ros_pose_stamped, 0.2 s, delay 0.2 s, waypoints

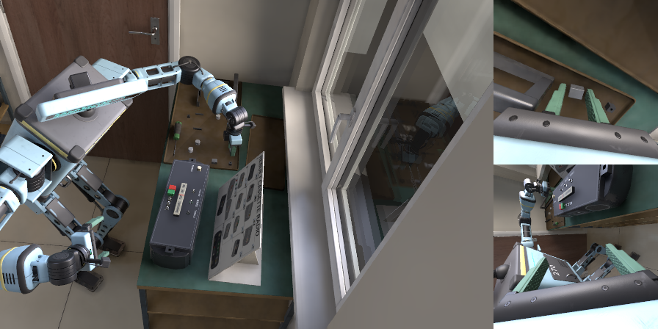R 394 -327 232, -5 85 -52, 37 -47 -80, 108. L 559 405 19, 0 0 -100, 54 -84 0, 37. Base. Camera 939 -900 1461, -15 65 -75, 92 36 13
right_pose: {position: {x: 0.3937, y: -0.3272, z: 0.2324}, orientation: {x: -0.854, y: -0.176, z: -0.071, w: 0.484}}
right_gripper: {position: 0.1082}
left_pose: {position: {x: 0.5585, y: 0.4053, z: 0.0187}, orientation: {x: -0.960, y: -0.281, z: 0.000, w: 0.002}}
left_gripper: {position: 0.0374}
base: {forward: 0.0000, left: 0.0000, turn_left: 0.000}

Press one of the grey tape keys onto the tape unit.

right_pose: {position: {x: 0.3933, y: -0.3264, z: 0.2323}, orientation: {x: -0.854, y: -0.176, z: -0.071, w: 0.484}}
left_pose: {position: {x: 0.5586, y: 0.4055, z: 0.0187}, orientation: {x: -0.960, y: -0.280, z: -0.001, w: 0.003}}
left_gripper: {position: 0.0154}
base: {forward: 0.0000, left: -0.0001, turn_left: 0.000}
